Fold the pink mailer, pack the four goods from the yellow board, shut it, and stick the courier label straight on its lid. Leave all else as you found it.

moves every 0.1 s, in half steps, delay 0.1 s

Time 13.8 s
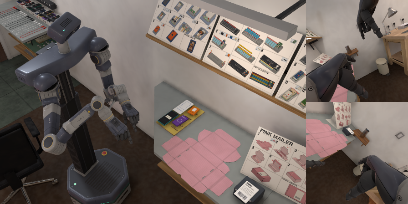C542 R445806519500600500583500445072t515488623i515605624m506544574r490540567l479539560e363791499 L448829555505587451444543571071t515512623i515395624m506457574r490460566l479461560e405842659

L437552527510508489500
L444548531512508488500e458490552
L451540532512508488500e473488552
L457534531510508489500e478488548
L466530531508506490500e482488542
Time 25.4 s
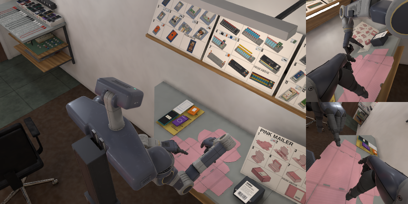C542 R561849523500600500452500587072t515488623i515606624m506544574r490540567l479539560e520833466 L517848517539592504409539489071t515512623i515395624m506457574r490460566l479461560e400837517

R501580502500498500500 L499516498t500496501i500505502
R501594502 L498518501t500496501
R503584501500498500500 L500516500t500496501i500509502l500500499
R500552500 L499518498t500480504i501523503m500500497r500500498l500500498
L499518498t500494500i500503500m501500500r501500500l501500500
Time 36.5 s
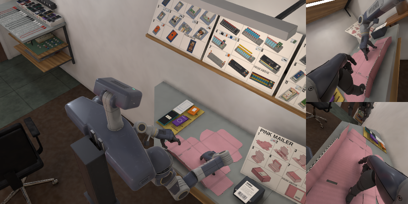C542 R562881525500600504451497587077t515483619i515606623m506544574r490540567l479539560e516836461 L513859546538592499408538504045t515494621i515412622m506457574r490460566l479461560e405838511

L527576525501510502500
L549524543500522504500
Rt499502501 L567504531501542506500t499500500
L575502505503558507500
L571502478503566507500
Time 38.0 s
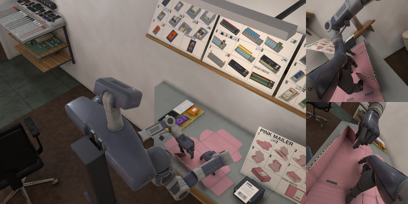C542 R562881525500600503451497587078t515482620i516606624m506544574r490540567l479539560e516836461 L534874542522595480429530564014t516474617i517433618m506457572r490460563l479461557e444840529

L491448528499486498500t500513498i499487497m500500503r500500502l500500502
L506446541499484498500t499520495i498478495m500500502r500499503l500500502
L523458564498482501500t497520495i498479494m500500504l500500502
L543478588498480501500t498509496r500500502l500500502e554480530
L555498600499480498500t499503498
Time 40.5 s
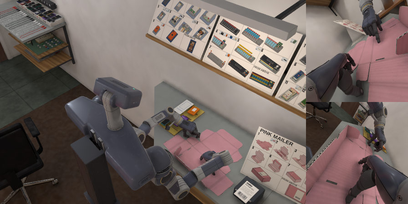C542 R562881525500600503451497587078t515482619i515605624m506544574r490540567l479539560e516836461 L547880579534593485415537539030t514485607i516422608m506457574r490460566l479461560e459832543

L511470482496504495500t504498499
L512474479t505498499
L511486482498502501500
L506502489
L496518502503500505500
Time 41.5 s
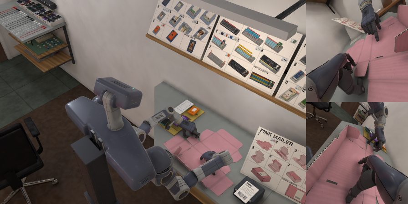C542 R562881525500600503451497587078t514482619i515606624m506544574r490540567l479539560e516836461 L546882580529595487414531539028t519483606i516422607m506457574r490460566l479461560e460832544

L511504486
L519498476t497502500
L523478474500506500500
L520456477500508500500t499501500
L523450474501508502500
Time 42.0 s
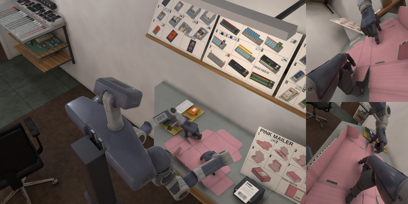C542 R562881525500600503451497587078t515482619i515606624m506544574r490540567l479539560e516836461 L549878575527595487414530542030t515484607i516422608m506457574r490460566l479461560e461831543

L528458465503508505500
L532470459503508505500t501500500
L534482455503508505500
L537496452502506504500
L537508452500506500500
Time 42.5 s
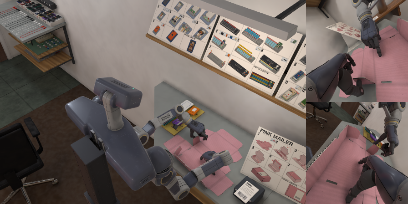C542 R562881525500600503451497587078t515482619i515606624m506544574r490540567l479539560e516836461 L556870565523597487416526548030t515485607i516422607m506457574r490460566l479461560e464830541

L534522454500508500500t501499500
L532530459500508500500
L526538466500506500500
L520542473500506500500
L511528486
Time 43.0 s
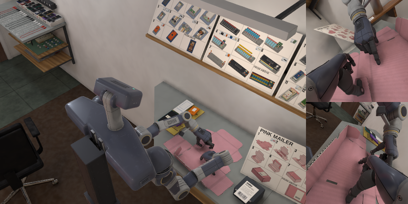C542 R562881525500600503451497587078t515482619i515606624m506544574r490540567l479539560e516836461 L565879553521597486420526554029t516484607i516422608m506457574r490460566l479461560e470827540

L505502496
L502454499
L495414503
L459424512
L422454523498498501500
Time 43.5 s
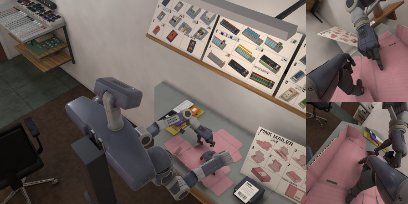C542 R562881525500600503451497587078t515482619i515606624m506544574r490540567l479539560e516836461 L562866554522597486420526554029t516484607i516422607m506457574r490460566l479461560e467829539

L401480528e441538481
L393494532
L391504535498500501500
L392508539497498499500
L401522548
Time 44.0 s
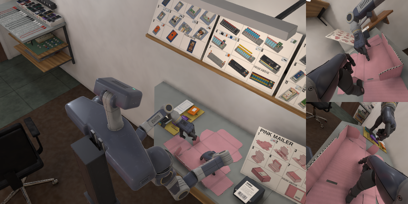C542 R562881525500600503451497587078t515482619i515606624m506544574r490540567l479539560e516836461 L532863563523596486419528552029t516484607i516422607m506457574r490460566l479461560e450838534

L412538558
L426554568498498501500
L443560566
L469540543
hold
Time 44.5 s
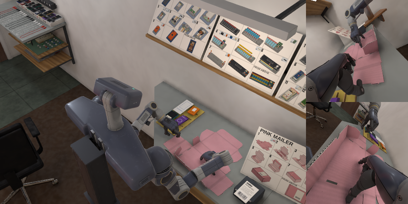C542 R562881525500600503451497587078t514482619i515606624m506544574r490540567l479539560e516836461 L514875578524596485419529551029t516484607i516422607m506457574r490460566l479461560e446839537

hold
hold
hold
Rt498503501
L501502497
hold
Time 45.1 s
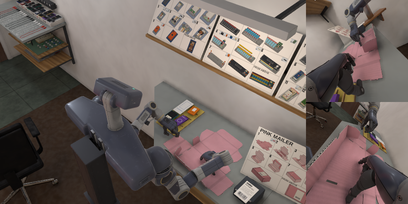C542 R562881525500600503451497587078t514482619i515606624m506544574r490540567l479539560e516836461 L514875578524596485419528551029t516484607i516422607m506457574r490460566l479461560e446839537

hold
hold
L505534497
L505562496
L503546497
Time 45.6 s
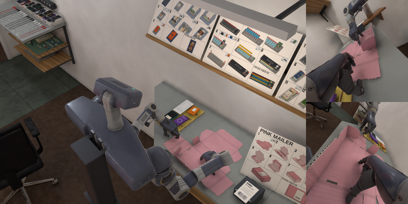C542 R562881525500600503451497587077t514482619i515606624m506544574r490540567l479539560e516836461 L514882577524596485419528551029t516484607i516422607m506457574r490460566l479461560e445839537

hold
Lt499501500
L505510496500500500500t499502500
L512510488
L519510478
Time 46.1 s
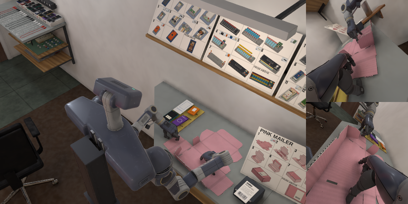C542 R562881525500600504451497587077t514482619i515606624m506544574r490540567l479539560e516836461 L514883577524596486418527551029t515483607i516422607m506457574r490460566l479461560e445839536

L516510482
L510510489t501501500
Lt502500500
L507510492
Rt499503501 L506500493494500496500t503499500
L506488493491500491500
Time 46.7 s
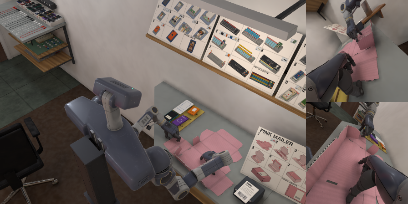C542 R562881525500600504451497587077t514482619i515605624m506544574r490540567l479539560e516836461 L516882576524596486418527551031t514486607i516422607m506457574r490460566l479461560e445839535

L507476492492500488500t504498499
L509466487494500492500
L513462481t503496498
L519464474499502503500
L524468467503502505500t503496499
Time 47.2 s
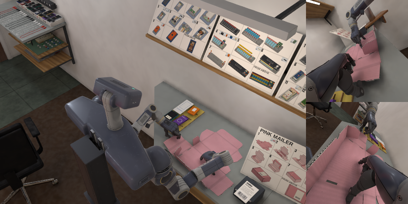C542 R562881525500600504451496587077t514482619i515605624m506544574r490540567l479539560e516836461 L517874574529594483420534550031t515485607i516422607m506457574r490460566l479461560e445839535

L529474462503500505500t503497499
L531486462503500505500
L528496465t502496499i500504500
L518512476500500504500t500498500i500503500
L507524490500500504500t500493499i501508498m500500497r500500498l500500498
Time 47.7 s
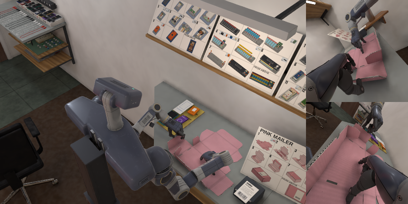C542 R562882525500600504451497587077t514483619i515605624m506544574r490540567l479539560e516836461 L523868567525596485419529551024t517480605i516424608m506457574r490460566l479461560e445840533

L501528497502500504500t500486497i502514494r500500497
Rt499502501 L499528498t501486497i503516494m500500497l501500497
L500522500t501485496i503517493m500500497r500500497l501499497
L501512502t501491498i501509498m500500497r500500497
L499500503t501493499i500505501m500500497l500500498
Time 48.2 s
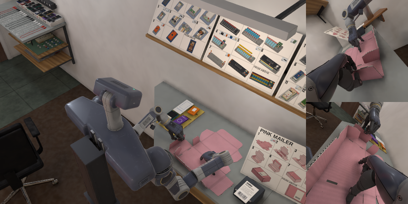C542 R562882525500600504451497587077t514482619i515605624m506544574r490540567l479539560e516836461 L522873567522596486418526551000t518462602i519442601m506457570r491460562l479460556e444840532

L499498503499500498500t501495500i500504501m500500497r500500497l500500498
L499498503t501495499i501506500m500500497l500500498
L498500501t501495498m500500497r499500497l500499498
L496500502t501495498m500500497r499499497l500499498
L496500502497500499500t501494498i501505498m500499498
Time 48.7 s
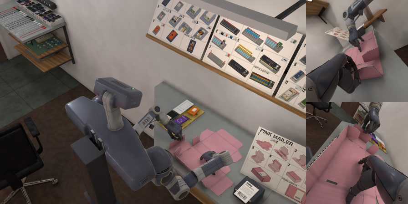C542 R562882525500600504451497587077t515482619i515605624m506544574r490540567l479539560e516836461 L520872568524596486419527551000t517461604i519443605m507457565r490460558l479460553e444840532

L496500502t502494497i501506497l500499499
L496500502t502491496i501508496m500499499r500498500
L496500500499500498500t504485491i503514491m500499500
L496500500t505481486i504518487
Lt505480486r500499499
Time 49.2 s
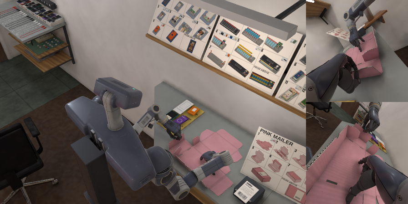C542 R562882525500600504451497587077t515482619i515605624m506544574r490540567l479539560e516836461 L519872569525596485419530551000t516460605i519444606m507455563r490458557l478459552e443840533

Lt505478485i505520485m500500499
hold
L504496494501498502500l500500499
L512474483504498509500
L523450469509500515500
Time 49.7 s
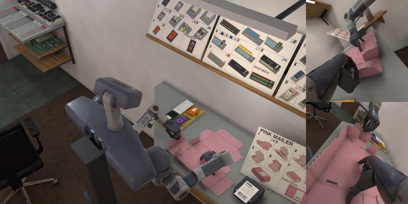C542 R562882525500600504451497587077t515482619i515605624m506544574r490540567l479539560e516836461 L519870568524596485419528551000t516460605i519444607m507455563r490457556l478458551e444840533

L533446456515500522500
L541454446519500531500
L547466441521498536500
L547476441522498534500t505484489i504517488
L532486461515498522500t502494497i501506496e538488496
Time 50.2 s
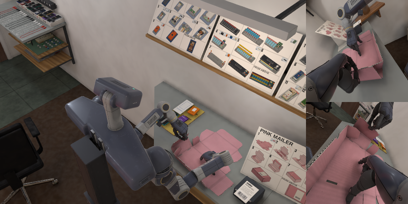C542 R562882525500600504451497587077t514482619i515605624m506544574r490540567l479539560e516836461 L528859557498600501415497553000t515459605i519444607m507455563r490457556l478459551e453837534

L514494483t500501500i500499500
L505496496t501503500i500497500
L502496499t501501500i500499500
L502494499t501501500i500499500
Lt500504500i499496500m500500501
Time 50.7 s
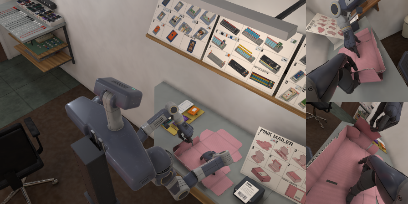C542 R562882525500600504451497587077t514482619i515605624m506544574r490540567l479539560e516836461 L530857553491599505415490552000t515462605i519442607m507455563r490457556l478459551e455836534

L504496498t501511502i499493500m500501505r500501502l500501501
L503494501t502507501i500497500m500502507r500502506l501502505
L500480504t502508502i499494501m500502507r500501504l501501504
L495466509t501504500m500500506r500503504l501501506
L494460511t500506500i499494500m500499504r500501505
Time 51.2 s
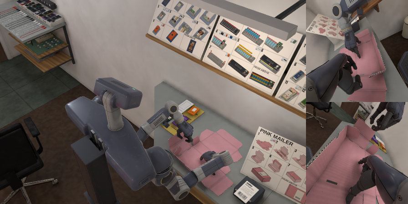C542 R562882525500600504451497587077t514482619i515606624m506544574r490540567l479539560e516836461 L529853554491599505415490552010t517472607i518435608m507458570r490459561l478460555e457835535

L494464511m500499503l500501504
L497478508t500502500l500500502
Li500499500r500500502
Lr500500501
L504502498
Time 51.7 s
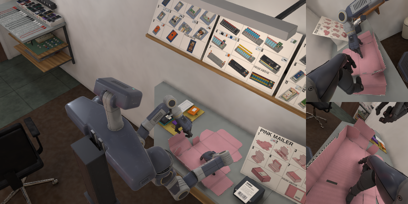C542 R562882525500600504451497587077t514482619i515606624m506544574r490540567l479539560e516836461 L528847556492600505415490552017t517476607i517430607m507456574r490460566l478461559e459834536

hold
Lt500502504i499496506
Lt501511513i498485515
Lt500524517i498473516
Lt499531512i499471509
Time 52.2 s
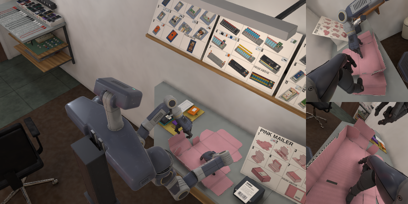C542 R562882525500600504451497587077t514482619i515605624m506544574r490540567l479539560e516836461 L528847556491599505415490552037t518487620i515414623m507456574r490460566l478461559e459834536

Lt499524504
Lt498512499i501492499
Lt499505499
hold
L502502499500502500500t499499500i500503501
L506504493500504500500
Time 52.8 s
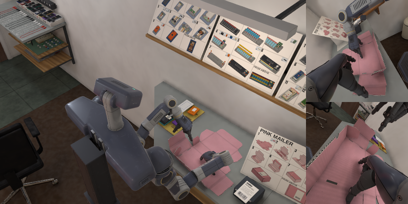C542 R562882525500600504451497587077t514482619i515606624m506544574r490540567l479539560e516836461 L528847556492599505416490553072t515512623i515394624m507456574r490460566l478461559e459834536

L509508487499506498500t500495501i500503501
Ri502486503 L511512482499506498500t500493502i500504501
L511512482497506499500t500487503i500511503m500500499r500500498l501500499
L512510483497508499500t500496501i500505501m499500500r499500500l501500500
R495536489 L512510483499508498500t500487502i500515502m500500498r500500498l500500499
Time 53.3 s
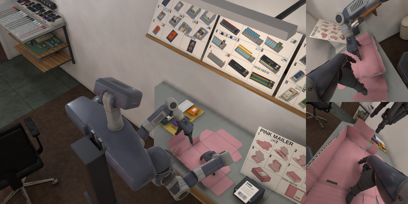C542 R562882525500600504451496587077t514482619i515606623m506544574r490540567l479539560e516836461 L530849552493600504418492557057t515502626i515404626m507456573r490460565l479461559e459835535

R497526493 L512512483499506498500t500505499i500496499m500500501r500500501l500500501
R497512495 L509512482499506498500t500499499i500498498
R497500497 L509512482499508498500t500502500i500494499m500500501r500500501l501500500
R497486499t498504502i502484504 L508512483497508497500t500485501i500514501m500500497r500500497l500500498
R498466496t500504502 L507512481497508497500t500501499i500499499m500500501r500500501l500500501
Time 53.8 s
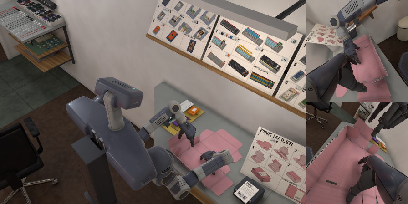C542 R562881525499600502451498587073t513484619i516600625m506544574r490540567l479539560e516836461 L533852547495600504423494563052t515499626i515407627m506456574r490460566l479461559e458835534

R499452498t501506504i500490502 L504514480498508496500t500498498i500503498m500500501r500500501l500500501
R505462497502502499500t502505503i499506499 L505518482498510496500t500502498i500499498
R513480494504504500500t502508502i498508498 L508524483499510498500t500495499i500506499
R523494492505508502500t501508502i499502499m500500499r500501498l500500499 L508530485498512496500t500498499i500503499
R529500491508510503500t500503500i499501499m501500500r500501499 L508538485497512497500t500497500i500504500
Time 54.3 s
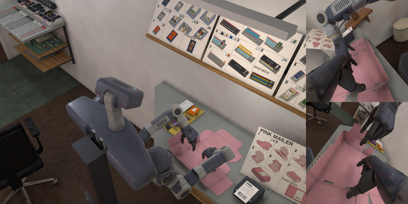C542 R564872524500600502452498588062t515492624i516594627m506544574r490540567l479539560e517836462 L536857543497600502428496569043t515494625i515414626m506457574r490460566l479461560e458835533

R532502492511510504500t500506501i500496500m501500500 L507552486497512497500t500497500i500504500
R531502490511510504500t500518501i500485501m500500498r500500498l500500498 L506566489498512496500t500496500
R531502490510510502500t500503500i500499500m499500500r501500500l500500501 L503578492
R529502491510510502500t500500499i500500498r500500501 L499582498499502498500t500497500i500504500
R529502491508510503500t500496498r500500501 L497570499t500490499i500512499m500500497r500499498l500500498
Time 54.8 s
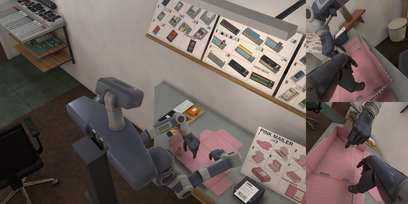C542 R574873522497599512461488591045t515506625i515587627m506543573r490540565l478539559e521834462 L538875540499600500435499576035t515489624i515420625m506457574r490460566l479461560e455837532

R531502490508510503500t500507500i500494500m500500499r500500499l500500499 L498550501t500499500i500499500m499500500r500499500l501500500
R532504492511510504500t501525498i501477499m501500497r500500497l501500497 L494536501m500500501r500500501
R534506493511512504500t500501497i499497492m500500501r500500501l501500500 Lt498497500i499494500r500500501l500500501
R535506495508510503500t500497492r500500501 Li499494500
R535506495508510503500i499510492m500500502l500500502 L494536501i499493501
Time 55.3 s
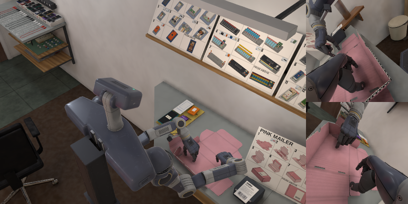C542 R582873520495598522472478593030t516515623i515577621m506543573r490540565l479539559e525832462 L539880540501600500435500576033t516489624i516423625m506456574r490460566l479461560e455836532

R534504493510510502500t499498493i500501492 Lt498497501i499493501
R533504491510512502500t500504491i501497493 Lt497496501i498492501
R534504493509510505500t501505491i501496493 Li498491501
R532504494509510505500t501505493i501497496 Li498491501
R521502497t500507499i500494499m500500499r500500499l500500499 Lt497496500i498490501
